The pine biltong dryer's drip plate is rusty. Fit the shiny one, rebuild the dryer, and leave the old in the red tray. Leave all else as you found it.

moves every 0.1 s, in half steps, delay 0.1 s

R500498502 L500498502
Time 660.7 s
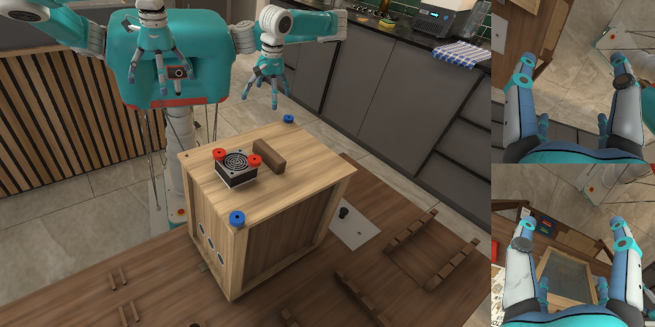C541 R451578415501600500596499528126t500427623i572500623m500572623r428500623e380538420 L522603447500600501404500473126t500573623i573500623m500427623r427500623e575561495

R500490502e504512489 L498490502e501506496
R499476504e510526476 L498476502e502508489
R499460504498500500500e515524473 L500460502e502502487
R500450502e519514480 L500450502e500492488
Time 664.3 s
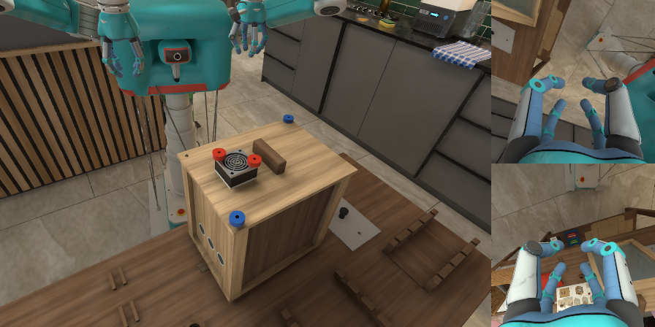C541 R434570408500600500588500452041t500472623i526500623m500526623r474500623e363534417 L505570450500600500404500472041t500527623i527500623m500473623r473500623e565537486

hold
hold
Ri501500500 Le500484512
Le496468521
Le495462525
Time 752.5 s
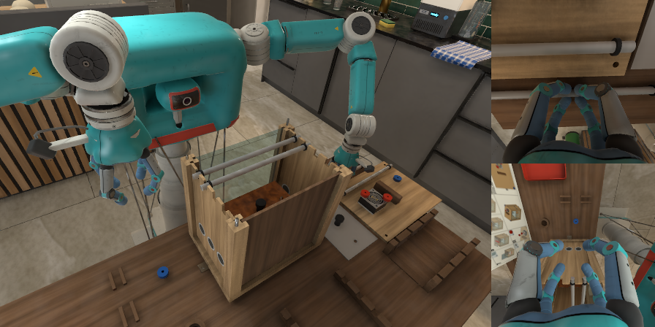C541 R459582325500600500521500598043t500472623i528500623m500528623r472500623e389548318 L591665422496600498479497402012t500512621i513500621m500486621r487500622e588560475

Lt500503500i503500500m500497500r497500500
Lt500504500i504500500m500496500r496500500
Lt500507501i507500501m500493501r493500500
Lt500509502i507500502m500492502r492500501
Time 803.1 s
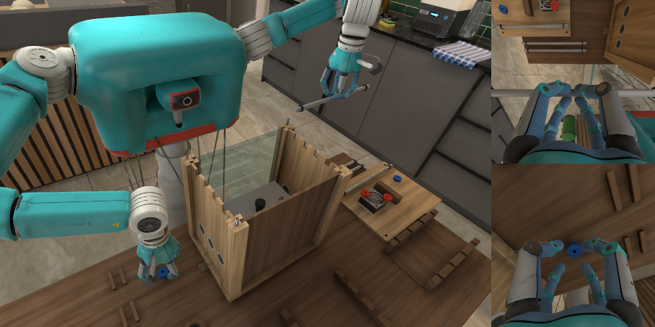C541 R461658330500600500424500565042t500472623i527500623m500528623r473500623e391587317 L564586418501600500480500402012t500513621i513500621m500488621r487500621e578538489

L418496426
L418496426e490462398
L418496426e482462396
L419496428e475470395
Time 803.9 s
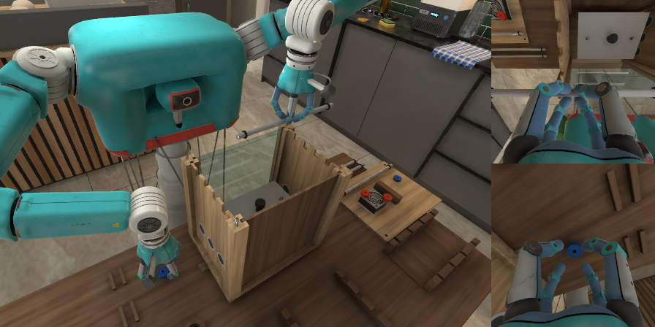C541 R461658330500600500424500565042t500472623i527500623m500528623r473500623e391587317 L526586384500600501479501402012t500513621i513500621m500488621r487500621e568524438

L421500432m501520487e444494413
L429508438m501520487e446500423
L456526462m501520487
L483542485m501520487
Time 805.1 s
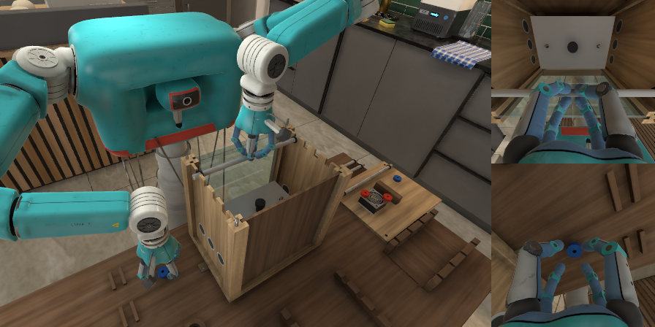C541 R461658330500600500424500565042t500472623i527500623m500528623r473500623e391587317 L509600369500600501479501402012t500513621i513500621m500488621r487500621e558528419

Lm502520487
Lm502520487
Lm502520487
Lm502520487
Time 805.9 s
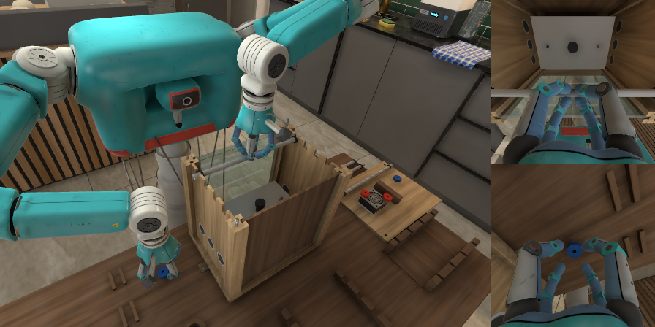C541 R461658330500600500424500565042t500472623i527500623m500528623r473500623e391587317 L509600369500600500479501402013t500513621i513500622m500487622r487500621e558528419

Lt500503500i503500500m500497500r497500500
Lt500504500i504500500m500496500r496500500
Li504500500r496500500
Lm500497500
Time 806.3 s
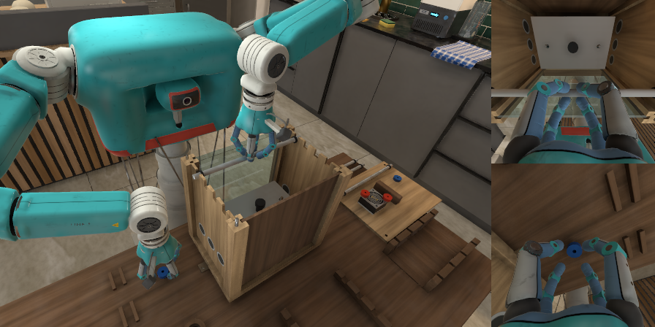C541 R461658330500600500424500565042t500472623i527500623m500528623r473500623e391587317 L509600369500600501479501402021t500517622i517500622m500483622r483500621e558528419

Lm500499500
Lt500502501i502500501m500497501r498500501
Lt500503501i502500501m500497501r497500501
Li502500501m500497501
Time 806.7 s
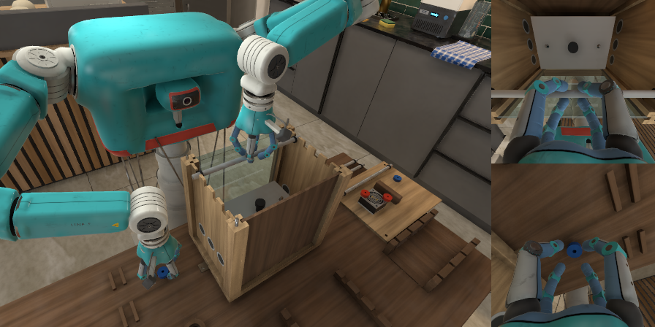C541 R461658330500600500424500565042t500472623i527500623m500528623r473500623e391587317 L509600369500600501479501402024t500519622i519500622m500481622r481500621e558528419

L498494500t500502501i502500501r498500501
L498476502t500502501m500498501r498500501
L503456504
L517446515i501500500m500499500
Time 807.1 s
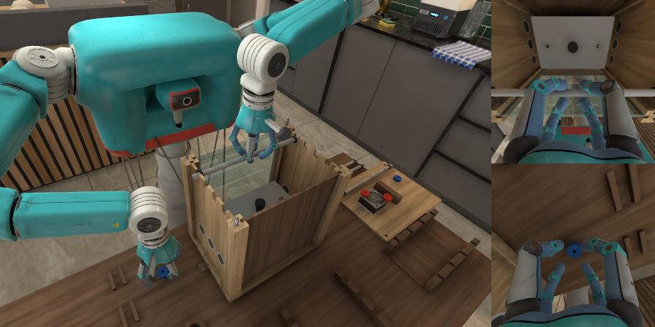C541 R461658330500600500424500565042t500472623i527500623m500528623r473500623e391587317 L509597369501600501479501402030t500522623i522500623m500478623r478500623e558526420

L538448529
L562466547
L581486560e553500583
L588496566e553506594
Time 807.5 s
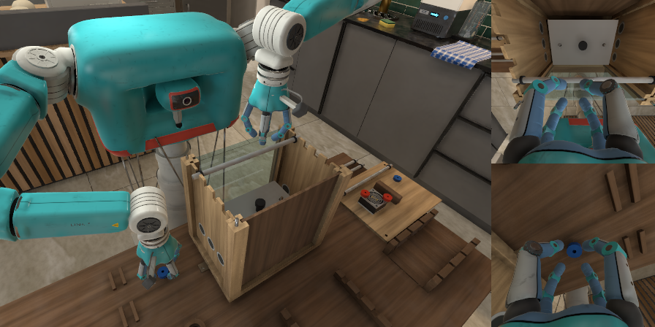C541 R461658330500600500424500565042t500472623i527500623m500528623r473500623e391587317 L517588374500600500479500402031t500522623i522500623m500478623r478500623e564524429

L588496566e549514594
L588496564e543518596
L588498564
L588500566500500498500
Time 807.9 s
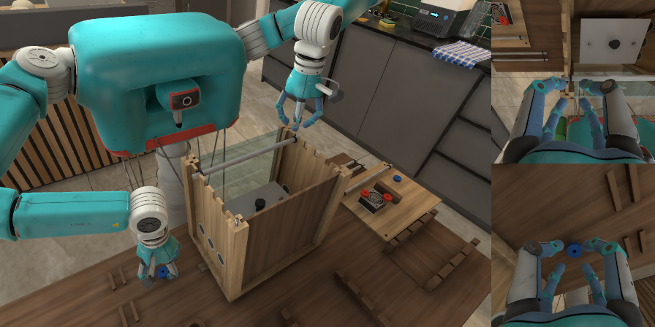C541 R461658330500600500424500565042t500472623i527500623m500528623r473500623e391587317 L537588388500600500479500402031t500522623i522500623m500478623r478500623e575527450

L588506564
L584516563500500500500
L581530562
L575546561
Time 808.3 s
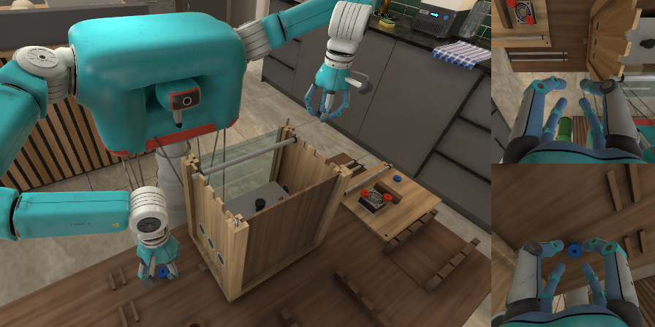C541 R461658330500600500424500565042t500472623i527500623m500528623r473500623e391587317 L556590402500600500479500402031t500522623i522500623m500478623r478500623e580534471

L568558556
L558572548
L549582543
L540590537
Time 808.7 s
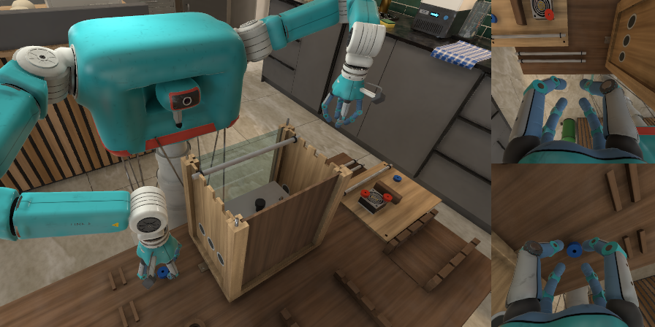C541 R461658330500600500424500565042t500472623i527500623m500528623r473500623e391587317 L571603413499600500479500402031t500522623i522500623m500478623r478500623e581542485

L533594532e501516516
L530596529
L528596529
L528600531
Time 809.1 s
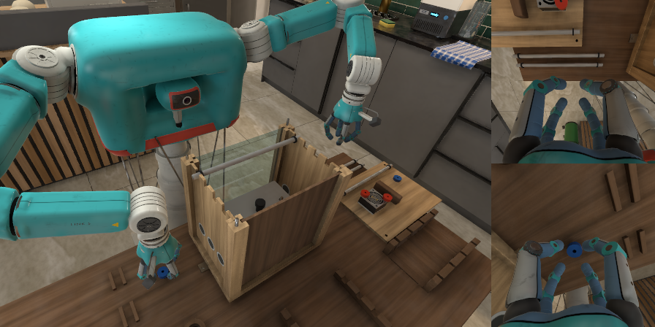C541 R461658330500600500424501565042t500472623i527500623m500528623r473500623e391587317 L580627422499600500479500402031t500522623i522500623m500478623r478500623e582548490

L528598529
L523592524
L518586517
L510568510e512518469
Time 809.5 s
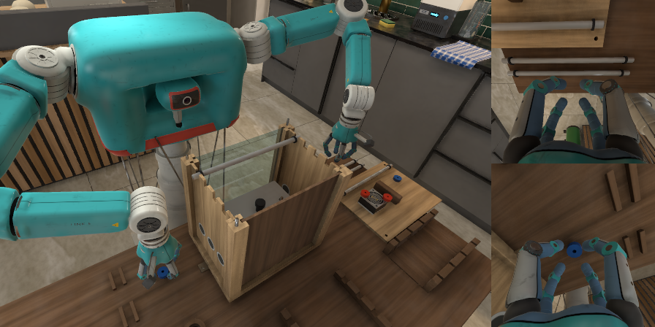C541 R461658330500600500424500565042t500472623i527500623m500528623r473500623e391587317 L586648427499600500479500402031t500522623i522500623m500478623r478500623e584553486

L503546506
L500520500
L498506502
hold
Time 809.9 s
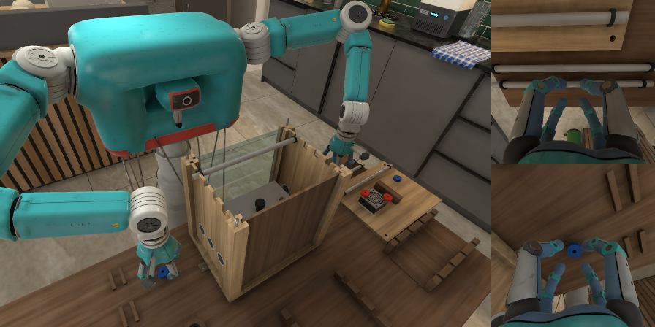C541 R461658330500600500424500565042t500472623i527500623m500528623r473500623e391587317 L587658428500600500479500402031t500522623i522500623m500478623r478500623e586555482

hold
hold
L500512500
L500526502
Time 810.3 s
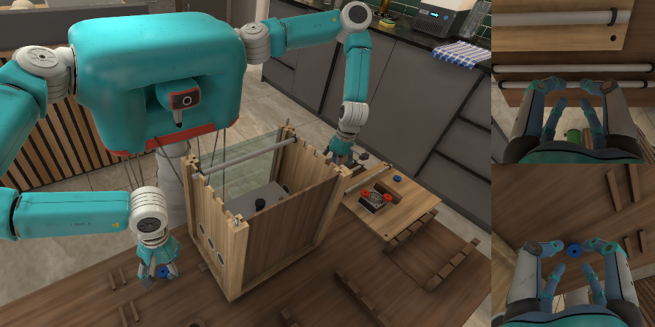C541 R461658330500600500424500565042t500472623i527500623m500528623r473500623e391587317 L587658428500600500479500402031t500522623i522500623m500478623r478500623e586555482

L498532502
L498528502
L498516500500498498500
hold
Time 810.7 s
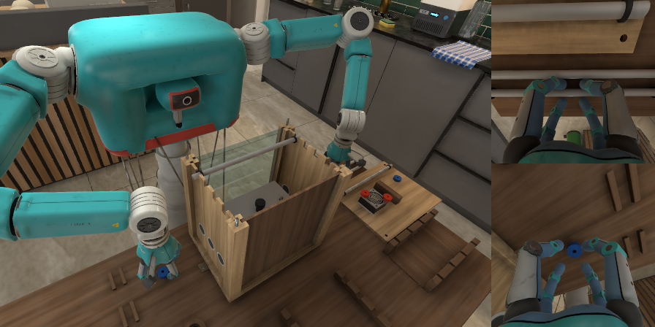C541 R461658330500600500424500565042t500472623i527500623m500528623r473500623e391587317 L587665428500600500479500402031t500522623i522500623m500478623r478500623e587558479

L498498500500500500500
hold
hold
Lt500495500i496500500m500504500r504500500
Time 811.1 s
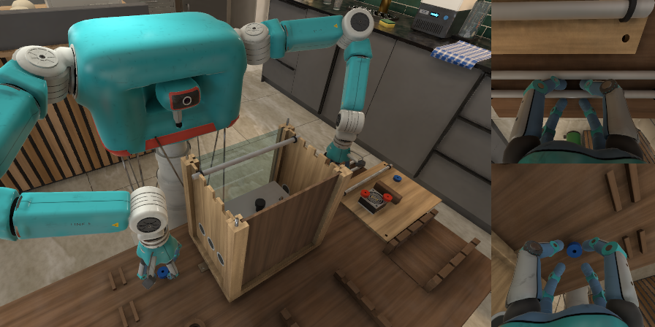C541 R461658330500600500424500565042t500472623i527500623m500528623r473500623e391587317 L587665428500600500480500402031t500522623i522500623m500478623r478500623e587558478

Lm500505500
Lt500495500i495500500m500505500r505500500
Lt500495500i495500500m500505500r505500500
Lt500498500i497500500m500502500r503500500
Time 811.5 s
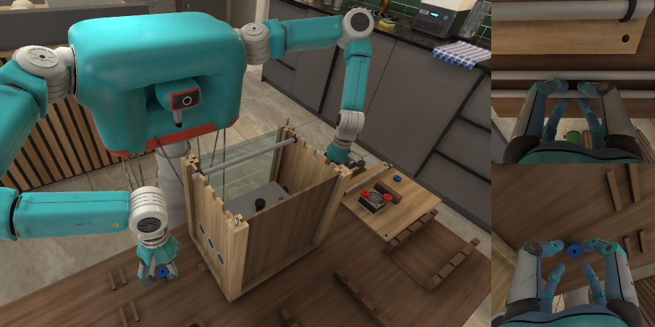C541 R461658330500600500424500565042t500472623i527500623m500528623r473500623e391587317 L587665428500600500480500402021t500517623i517500623m500483623r482500623e587558478

Lt500495498i493500497m500508497r507500497
Lt500489494i485500492m500517491r516500492
Lt500483490i478500486m500524485r523500486
L500494502t500485491m500521487
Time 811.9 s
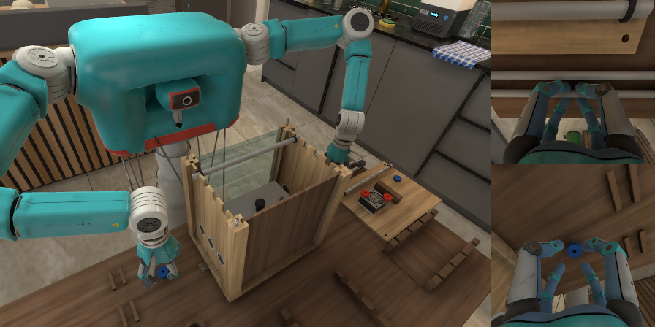C541 R461658330500600500424500565042t500472623i527500623m500528623r473500623e391587317 L587665428500600500480500402014t500514622i514500622m500486622r486500622e587558478

L500482502i481500488r519500488
L498468500i481500489
L498464500
L500468502
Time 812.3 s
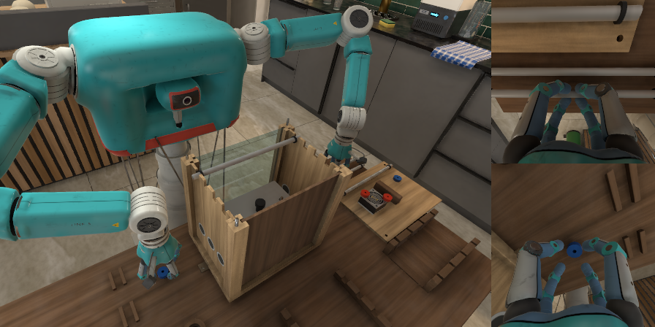C541 R461658330500600500424500565042t500472623i527500623m500528623r473500623e391587317 L587660428500600500480500402014t500513622i514500621m500487622r486500622e586556481

L500480500
hold
hold
hold
hold
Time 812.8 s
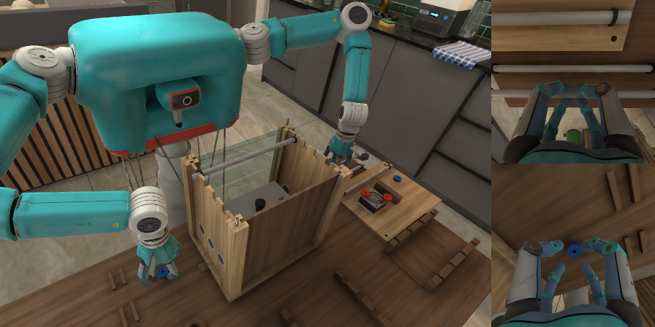C541 R461658330500600500424500565042t500472623i527500623m500528623r473500623e391587317 L587658428500600500480500402014t500513622i514500621m500487622r486500622e586555482

hold
L498474502
L498448502
L498420502
L498400502
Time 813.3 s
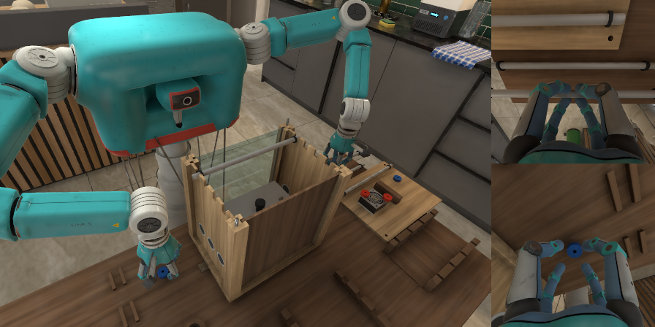C541 R461658330500600500424500565042t500472623i527500623m500528623r473500623e391587317 L587653428500600500480500402014t500513622i514500621m500487622r486500622e585554485

L498390502
L498388502
L500388502
L498388500
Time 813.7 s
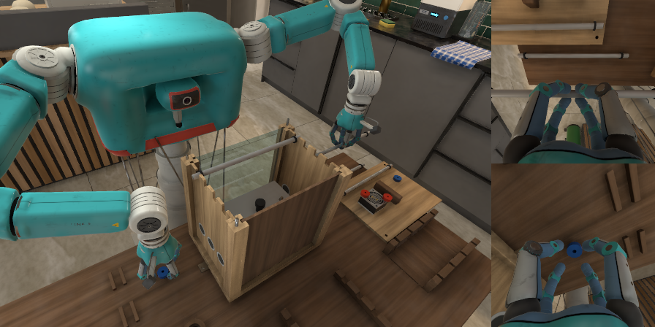C541 R461658330500600500424500565042t500472623i527500623m500528623r473500623e391587317 L587627428500600500480500402014t500513622i513500621m500487622r486500622e579548497

L498388498
L495388497
L483392487
L469400476
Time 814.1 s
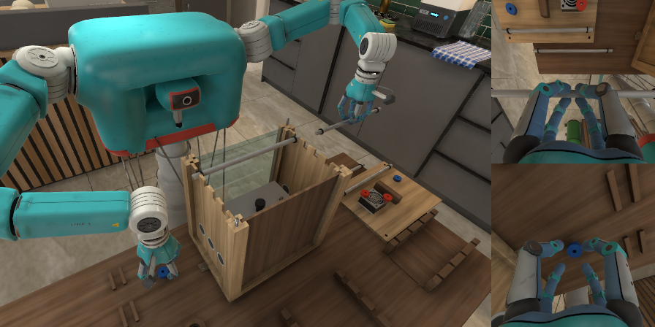C541 R461658330500600500424500565042t500472623i527500623m500528623r473500623e391587317 L586603427500600500480500402014t500513622i513500621m500487622r487500622e577545499

L453418456
L438438441e513468440
L428462433
L423478427
